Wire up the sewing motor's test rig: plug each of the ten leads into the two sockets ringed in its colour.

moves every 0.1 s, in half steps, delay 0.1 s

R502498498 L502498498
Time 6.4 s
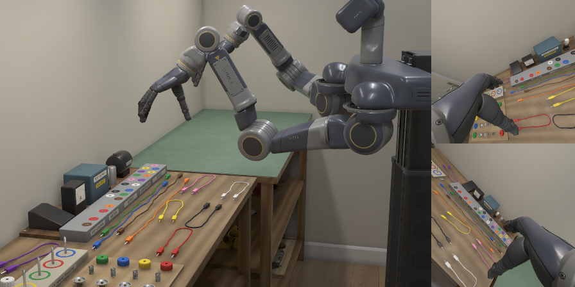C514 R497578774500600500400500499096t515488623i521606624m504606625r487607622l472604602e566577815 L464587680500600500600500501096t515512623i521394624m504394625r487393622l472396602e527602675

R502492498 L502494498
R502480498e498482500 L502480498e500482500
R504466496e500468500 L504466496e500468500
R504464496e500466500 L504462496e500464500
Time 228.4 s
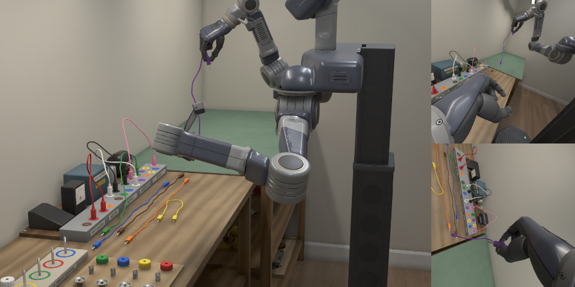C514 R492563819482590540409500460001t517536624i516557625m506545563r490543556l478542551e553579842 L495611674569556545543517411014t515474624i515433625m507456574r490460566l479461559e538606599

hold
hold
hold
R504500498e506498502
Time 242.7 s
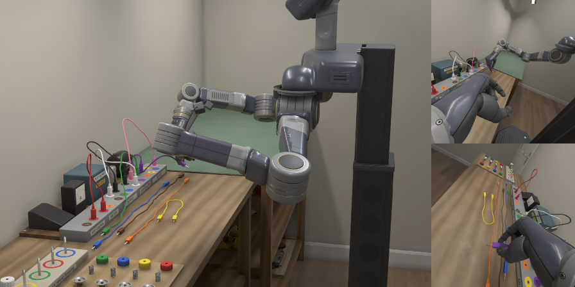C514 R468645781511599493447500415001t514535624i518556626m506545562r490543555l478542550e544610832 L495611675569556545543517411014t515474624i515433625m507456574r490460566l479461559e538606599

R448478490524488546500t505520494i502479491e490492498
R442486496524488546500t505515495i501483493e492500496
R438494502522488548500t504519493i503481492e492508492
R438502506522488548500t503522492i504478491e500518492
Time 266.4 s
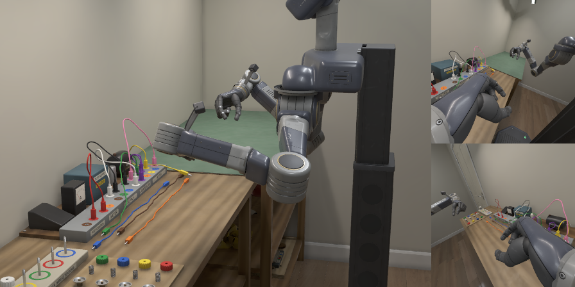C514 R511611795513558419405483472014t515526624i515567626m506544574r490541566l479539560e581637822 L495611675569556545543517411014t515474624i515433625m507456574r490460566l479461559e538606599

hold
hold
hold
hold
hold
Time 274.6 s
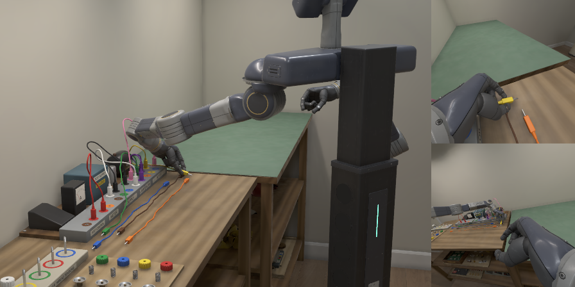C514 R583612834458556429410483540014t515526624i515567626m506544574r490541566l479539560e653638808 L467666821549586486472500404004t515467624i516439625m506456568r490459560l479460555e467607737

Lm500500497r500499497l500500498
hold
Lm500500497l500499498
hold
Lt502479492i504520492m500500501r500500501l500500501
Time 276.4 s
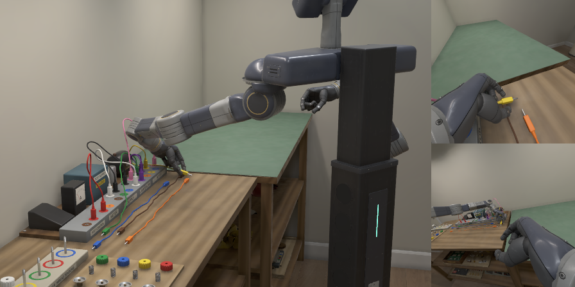C514 R583612834458556429410483540014t515526624i515567626m506544574r490541566l479539560e653638808 L467665820549586486472500404014t515474624i515432625m506457574r490460566l479461560e467607736

L492476494
L494476494
L496482496
L498490498
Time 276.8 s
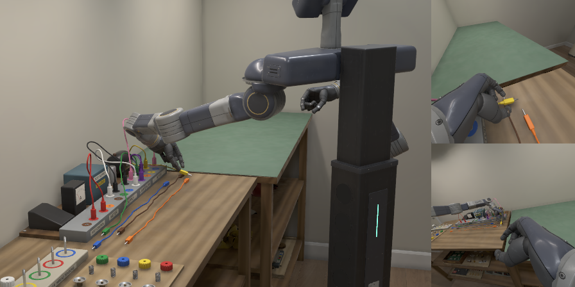C514 R583612834458556429410483540014t515526624i515567626m506544574r490541566l479539560e653638808 L465661820549586486472500404014t515474624i515432625m507457574r490460566l479461560e466605736

hold
hold
hold
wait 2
L502500498500498500500t500498500i500502500l500500499
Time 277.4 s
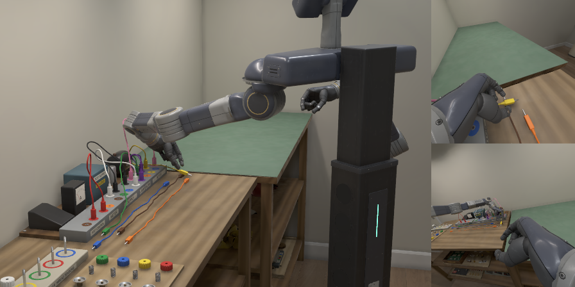C514 R583612834458556429410483540014t515526624i515567626m506544574r490541566l479539560e653638808 L465659820549586486472500404014t515474624i515432625m507457574r490460566l479461560e465605736

L506504500t501492498i501508498m500500498r500500498l500500498
L510512502500498500500t500497500i500503500m499500500r499500500l500500499
L514520504500498498500t501490497i502510497m500500498r500500498l500499498
L510522502t500500501i500501500m500500501r500500501l500500501
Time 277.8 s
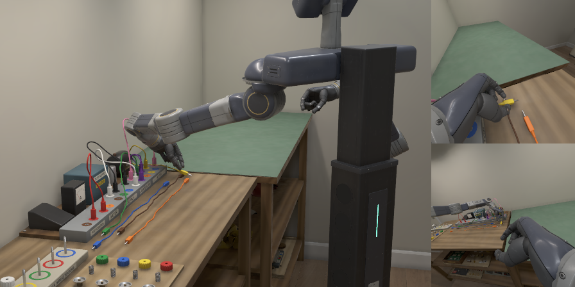C514 R583612834458556429410483540014t515526624i515567626m506544574r490541566l479539560e653638808 L466661820549586486474500404007t516469623i516438624m506457573r490460565l479461559e466606735

L506520498500498500500t500491497i501510497m500500498r500500499l500500499
L502512498t499502501i499498501m500500501r500500501l500500501
L500506498t499506502i499493502r500500501l500500501
L502504498t499508502i499492502
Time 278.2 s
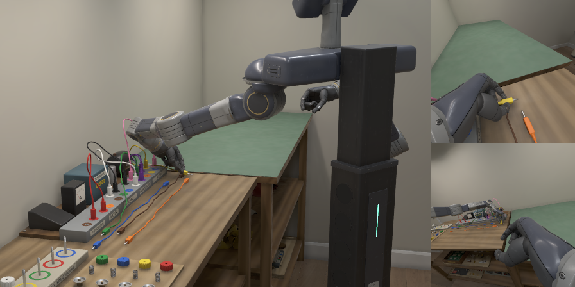C514 R583612834458556429410483540014t515526624i515567626m506544574r490541566l479539560e653638808 L467665821550585487475500403002t516466623i516441624m506457573r490460565l479461558e467608736

hold
Li500499500
L500500498502500500500t499496500i500504500
Lt500493500
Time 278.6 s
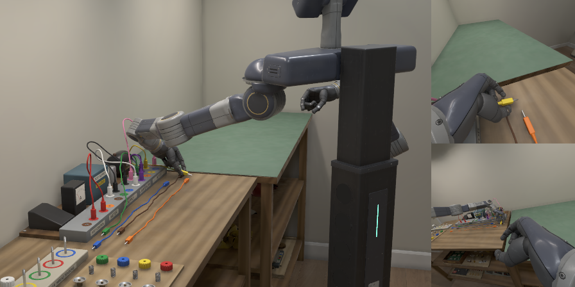C514 R583612834458556429410483540014t515526624i515567626m506544574r490541566l479539560e653638808 L467666821550585487475500403012t515473624i515434625m506457574r490460566l478461559e467608736

Li500504500
Lt500494500i501505500
Lt499495500i500505500
Lt499499500i500503500
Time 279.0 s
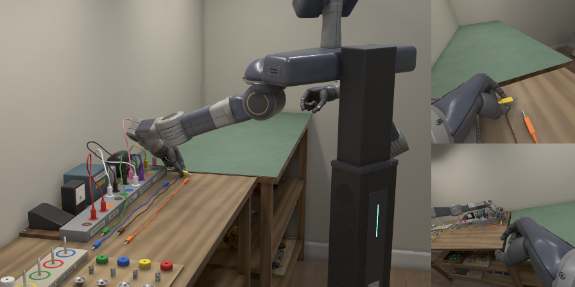C514 R583612834458556429410483540014t515526624i515567626m506544574r490541566l479539560e653638808 L467666821550586487475500403004t516466625i516439625m506457574r490460566l479461559e467608736

Lt501488496i502512496m500500499r500500499l500500499
Lt502476491i504523491m500500497r500500497l501500497
Lt502476490i504523490
Lt500486495i502514495m500500497r500500497l501499497
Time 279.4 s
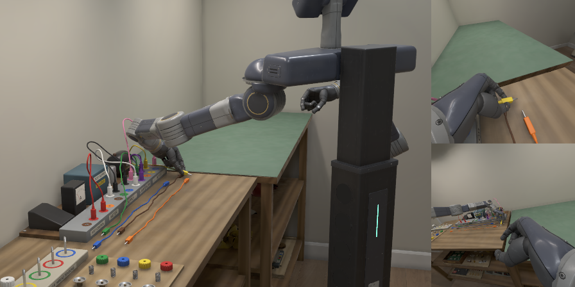C514 R583612834458556429410483540014t515526624i515567626m506544574r490541566l479539560e653638808 L467666821550586487475500403000t516464624i516442625m506457573r490460565l479461558e467608736

Lt501486495m500500497r500500497l501500498
Lm500500497l500500498
Lm500500497r500500497l500500498
hold
Lm500500497r500499497l500499498
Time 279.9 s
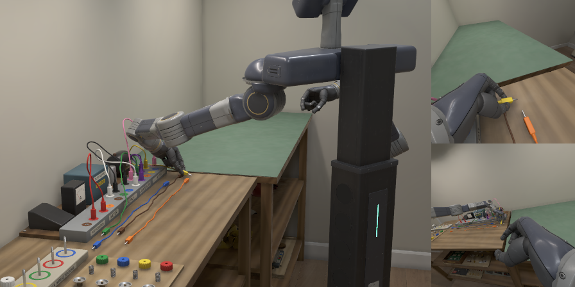C514 R583612834458556429410483540014t515526624i515567626m506544574r490541566l479539560e653638808 L467666821550586487475500403000t515463624i516442625m507457568r490460561l479461555e467608736

hold
Lm500500497l500499498
Lm500499498r499499498
L502496498
L502490496
L502476494500500504500e490482488
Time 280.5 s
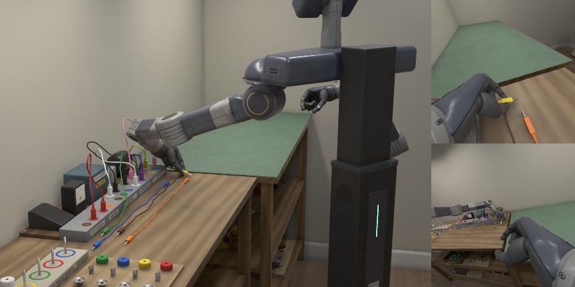C514 R583612834458556429410483540014t515526624i515567626m506544574r490541566l479539560e653638808 L467666821550586487475500403000t515463624i516442625m507456564r490458556l478459552e467608736

L502460492502500510500m500499499r500498499l500499499
L504442484506498522500
L508430472510496534500
L508432460512496544500e470444412
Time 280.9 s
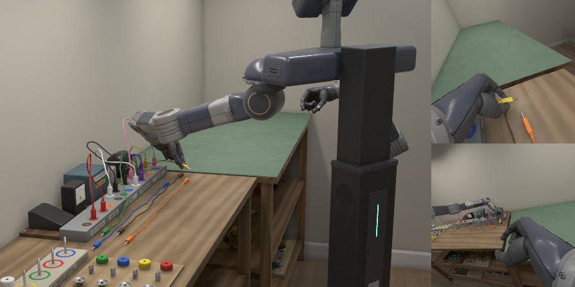C514 R583612834458556429410483540014t515526624i515567626m506544574r490541566l479539560e653638807 L467658820542590489475500403000t515463624i516442625m507455563r490457556l478458551e463604728

L506440456514498548500t502483494i503517494
L498450456514498548500t502480492i504520492
L488460458512496548500t502477491i504522490
L474470466512496548500t503475489i503525488
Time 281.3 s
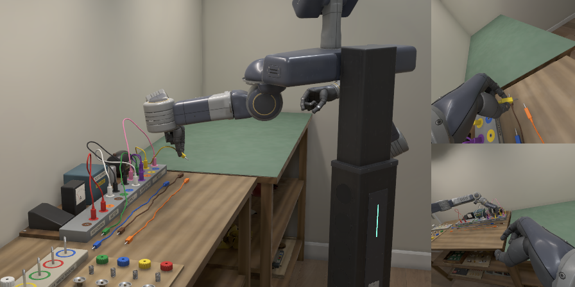C514 R583611834458556429410483540014t515526624i515567626m506544574r490541566l479539560e653638808 L466645811508600499478501402000t515463624i517442626m507454563r490457555l478458551e458591709

L462480476512496550500t505473488i501528486e500450464
L450490486512496550500t508475489i502525487e502458476
L444498494510496550500t508483494i501518493m500500499e502472492
L444510500510496550500t508487496i501513495e500502498
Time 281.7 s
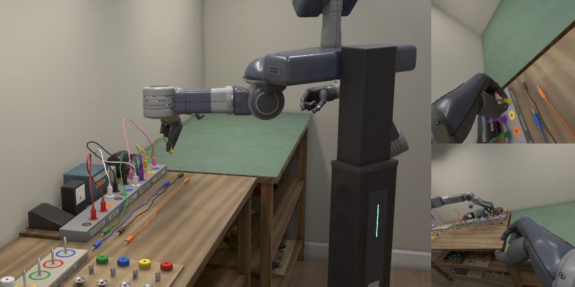C514 R583611834458556429410483540014t515526624i515567626m506544574r490541566l479539560e653638807 L456640806470595508481502402000t511462624i517443625m507454563r490457555l478458551e458580700

L448518506510496548500
L460528506510496542500t504484495i503515495
L472538504508496534500t502481493i503518493m500500501
L484538502504498520500t502478491i504520491
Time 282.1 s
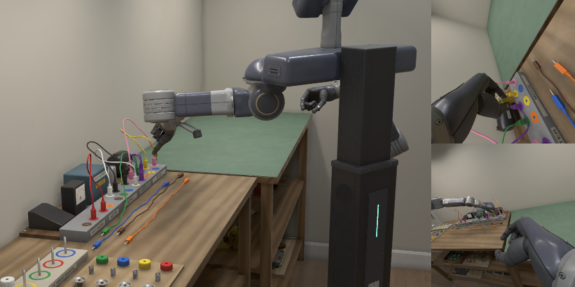C514 R583612834458556429410483540014t515526624i515567626m506544574r490541566l479539560e653638808 L444644807440579513483503401000t517464624i516442626m507454562r490457555l478458551e459586699

L494532500500500510500t501481493i503519492
L500518498500500504500t501486495i500514494
L502508498i496514494
Lt505487496i500514495
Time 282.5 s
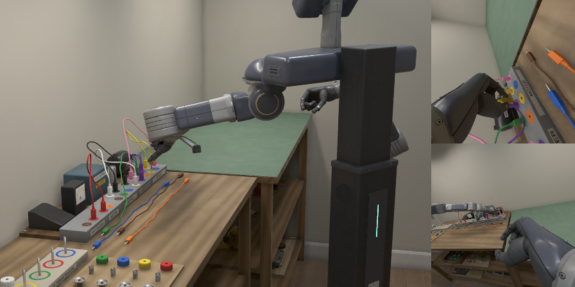C514 R583612834458556429410483540014t515526624i515567626m506544574r490541566l479539560e653638808 L441650808432572513484503401000t514463624i518442626m507454563r490457555l478458551e460596700

hold
hold
hold
hold
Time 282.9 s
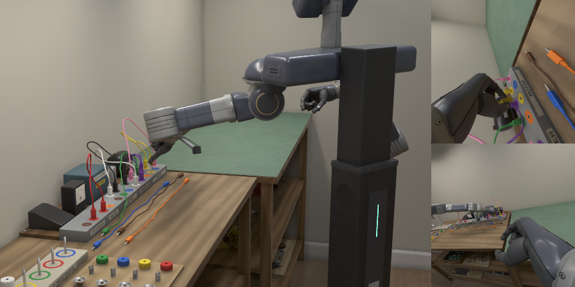C514 R583612834458556429410483540014t515526624i515567626m506544574r490541566l479539560e653638808 L441651808432572513484503401000t516463625i516442626m507454563r490457555l478458551e460597700

L502502498500500506500
L502504498502498512500
L504506498502498512500
L504506496500500512500
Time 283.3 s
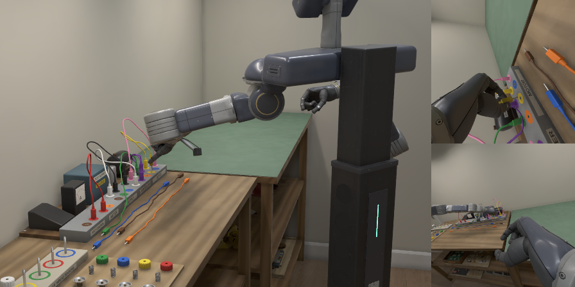C514 R583612834458556429410483540014t515526624i515567626m506544574r490541566l479539560e653638808 L441651808429569513484503401000t517463625i516442626m507454563r490457555l478458551e460599700

L502506496
L502506498
L500508498t501486495
L500510498
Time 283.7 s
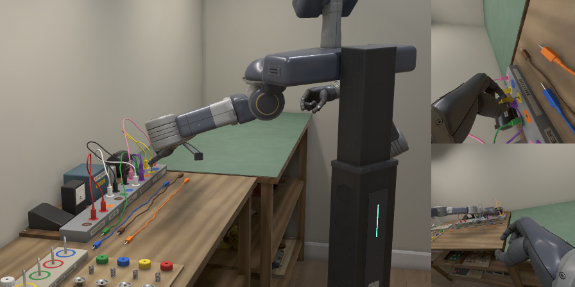C514 R583612834458556429410483540014t515526624i515567626m506544574r490541566l479539560e653638808 L442653807426566513484502401000t517463625i516442626m507454563r490457555l478458551e461603699

hold
hold
hold
hold
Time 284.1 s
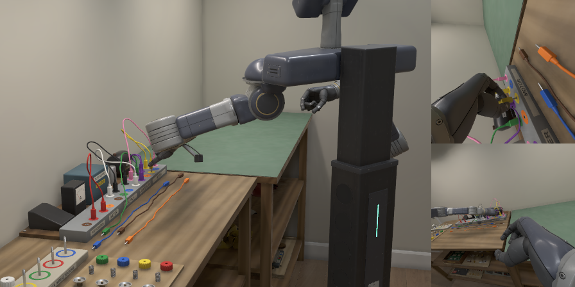C514 R583612834458556429410483540014t515526624i515567626m506544574r490541566l479539560e653638808 L441654807426565513484502401000t516463624i516441626m507454563r490457555l478458551e462604699

hold
L500504498496500488500t502480492i504520491r500500501l500500501e490468510
L498508496490500474500t502477491i504523490
L496508496488500470500t503477491
